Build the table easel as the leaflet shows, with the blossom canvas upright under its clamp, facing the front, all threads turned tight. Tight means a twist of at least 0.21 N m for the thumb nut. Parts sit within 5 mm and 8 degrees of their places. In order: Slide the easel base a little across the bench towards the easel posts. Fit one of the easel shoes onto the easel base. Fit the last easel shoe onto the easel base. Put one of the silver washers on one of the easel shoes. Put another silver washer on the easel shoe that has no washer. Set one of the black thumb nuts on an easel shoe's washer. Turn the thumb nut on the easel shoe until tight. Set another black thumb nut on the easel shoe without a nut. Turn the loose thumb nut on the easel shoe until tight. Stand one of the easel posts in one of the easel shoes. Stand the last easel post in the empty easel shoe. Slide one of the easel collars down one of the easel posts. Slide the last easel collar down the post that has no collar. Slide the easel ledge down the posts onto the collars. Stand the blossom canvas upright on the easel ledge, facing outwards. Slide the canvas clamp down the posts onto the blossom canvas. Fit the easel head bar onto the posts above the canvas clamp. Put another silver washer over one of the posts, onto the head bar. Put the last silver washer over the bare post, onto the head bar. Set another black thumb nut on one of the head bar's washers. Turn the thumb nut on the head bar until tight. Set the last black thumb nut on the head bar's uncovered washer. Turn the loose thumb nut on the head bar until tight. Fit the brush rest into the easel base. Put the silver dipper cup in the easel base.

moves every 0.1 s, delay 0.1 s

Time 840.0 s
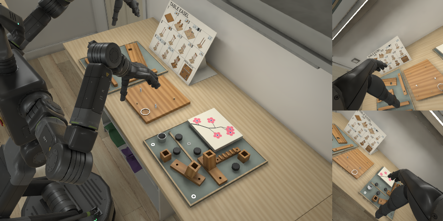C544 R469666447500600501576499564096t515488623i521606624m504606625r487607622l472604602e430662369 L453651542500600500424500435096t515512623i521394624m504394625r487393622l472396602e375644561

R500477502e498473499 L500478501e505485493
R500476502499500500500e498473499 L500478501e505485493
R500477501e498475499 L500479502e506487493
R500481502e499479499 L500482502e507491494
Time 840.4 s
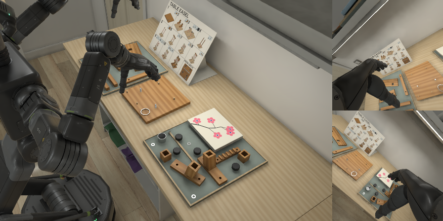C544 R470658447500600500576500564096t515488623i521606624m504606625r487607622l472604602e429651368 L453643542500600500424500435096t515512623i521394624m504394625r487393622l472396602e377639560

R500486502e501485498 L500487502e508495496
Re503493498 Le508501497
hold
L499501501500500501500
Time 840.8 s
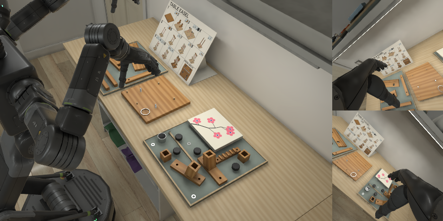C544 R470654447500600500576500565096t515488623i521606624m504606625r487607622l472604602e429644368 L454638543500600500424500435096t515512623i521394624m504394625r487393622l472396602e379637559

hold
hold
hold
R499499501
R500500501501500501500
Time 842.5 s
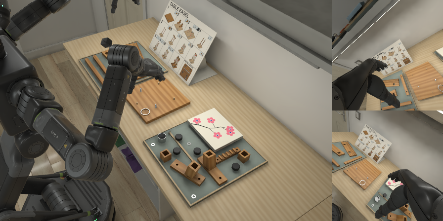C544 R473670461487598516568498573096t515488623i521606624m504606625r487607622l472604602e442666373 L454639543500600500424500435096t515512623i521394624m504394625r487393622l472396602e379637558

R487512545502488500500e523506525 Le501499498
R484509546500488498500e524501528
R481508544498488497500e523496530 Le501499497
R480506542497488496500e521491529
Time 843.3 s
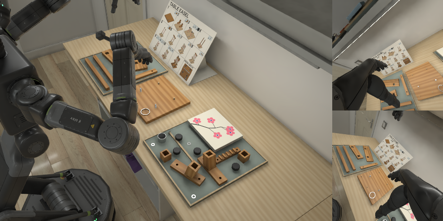C544 R462678492490599507543498590096t515488623i521606624m504606625r487607622l472604602e459665395 L454639543500600500424500435096t515512623i521394624m504394625r487393622l472396602e379637558

R486501519496493493500e506483517
R488501514496495494500e504484515
R491500511497496495500e503488512
R493500507498498497500e501491506
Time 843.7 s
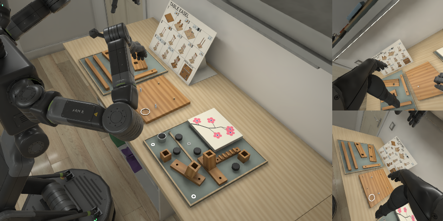C544 R458679499498600501536500593096t515488623i521606624m504606625r487607622l472604602e462659402 L454639543500600500424500435096t515512623i521394624m504394625r487393622l472396602e379637558

R496500504499499498500
hold
hold
hold
hold
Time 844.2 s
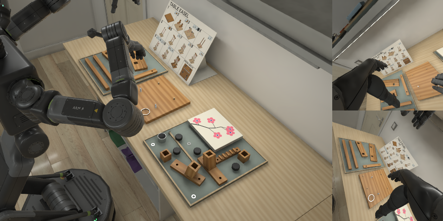C544 R457679500500600500534500594096t515488623i521606624m504606625r487607622l472604602e462656404 L454639543500600500424500435096t515512623i521394624m504394625r487393622l472396602e379637558

hold
R498498501
R497497501
hold
R497498500
hold
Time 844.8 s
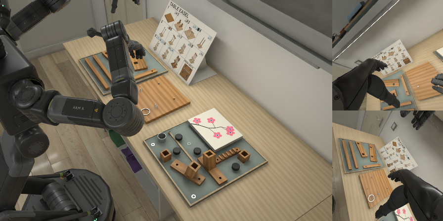C544 R457679500500600500534500594096t515488623i521606624m504606625r487607622l472604602e463656405 L454639543500600500424500435096t515512623i521394624m504394625r487393622l472396602e379637558

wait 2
Lm500502500
Li498500500m500519499r500511501l500502501
Li496500500m500544485r500542494l502524507
Li495500500m501554462r502563467l506554496
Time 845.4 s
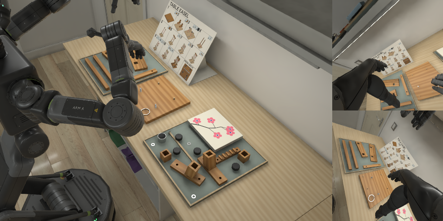C544 R457679500500600500534500594096t515488623i521606624m504606625r487607622l472604602e462656405 L454639543500600500424500435096t515512623i520394624m504407625r487401622l472398603e379637558

Lm502540457r503550448l507560468
Li498500500m502517470l505537455
Lm501504488l501510466
Lm500501494l500500486
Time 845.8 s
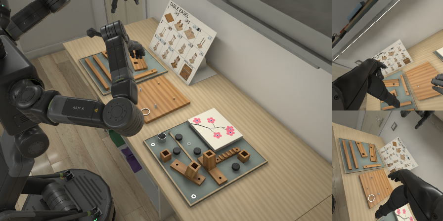C544 R457679500500600500534500594096t515488623i521606624m504606625r487607622l472604602e462656405 L454639543500600500424500435071t515512623i516395624m506456580r490461572l479462570e379637558

Li500501500m500500495r500499495l500499494
Lt500494501i500506501
Lt500489501i500511501
Lt500488501
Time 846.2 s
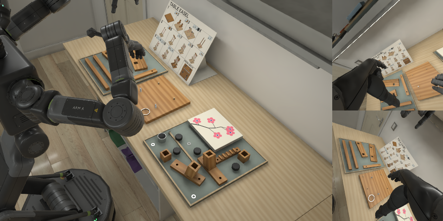C544 R457679500500600500534500594096t515488623i521606624m504606625r487607622l472604602e462656405 L454639543500600500424500435066t515509624i515399625m506456574r490460567l479461560e379637558

Lt500494500i500507500
Lt500495500i500505500
Lt500495501i500506501
Lt500484500i500515500m500500498r500500498l500500498
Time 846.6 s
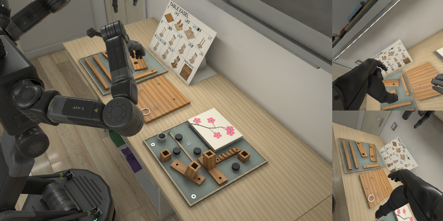C544 R457679500500600500534500594096t515488623i521606624m504606625r487607622l472604602e462656405 L454639543500600500424500435050t515498624i515409625m506456574r490460566l479461560e379637558

Lt500498500i499500500m500500501r499500500l501500500
Lm500500501r500500501
Li500493500r500500501l500500501
hold
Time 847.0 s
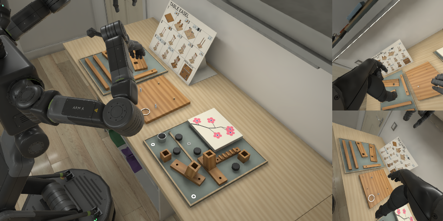C544 R457679500500600500534500594096t515488623i521606624m504606625r487607622l472604602e462656405 L454639543500600500424500435045t515494625i515412625m506457574r490460566l479461560e379637558

hold
hold
hold
L497498500
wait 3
B500500499
B503501491
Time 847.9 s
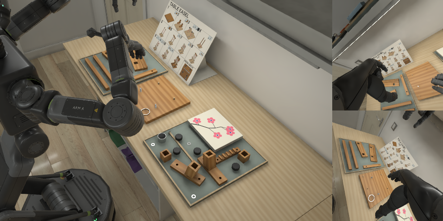C544 R457679500500600500534500594096t515488623i521606624m504606625r487607622l472604602e462656405 L453639543500600500424500435047t515495625i515411625m506456574r490460566l478461560e379637558

B508503477
L498499501 B514505460
B518506446
B522507436
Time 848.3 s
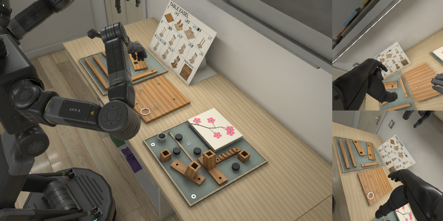C544 R459678496500600500540500592096t515488623i521606624m504606625r487607622l472604602e460656401 L458638538500600500420500440047t515495625i515411625m506456574r490460566l478461560e386637559

B524507429
B525508427
B524507430
B521507438
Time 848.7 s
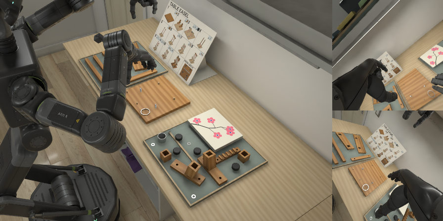C544 R467679483500600500557500582096t515488623i521606624m504606625r487607622l472604602e449656388 L475639525500600500410500457047t515495625i515411625m506456574r490460566l478461560e407637558

B517505449
B512504463
B507502480
hold
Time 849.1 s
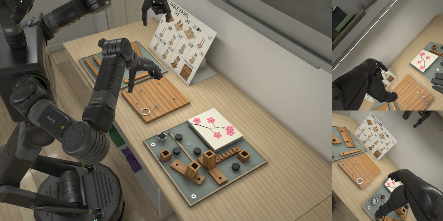C544 R472679471500600500569500573096t515488623i521606624m504606625r487607622l472604602e439656380 L486639511500600500404500471047t515495625i515411625m506456574r490460566l478461560e424637555

hold
hold
hold
hold
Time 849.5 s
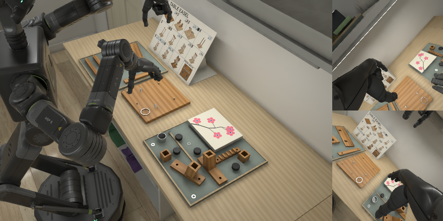C544 R472678470500600500569500572096t515488623i521606624m504606625r487607622l472604602e438656380 L486638510500600500404500472047t515495625i515411625m506456574r490460566l478461560e425637554

hold
hold
hold
L498500501
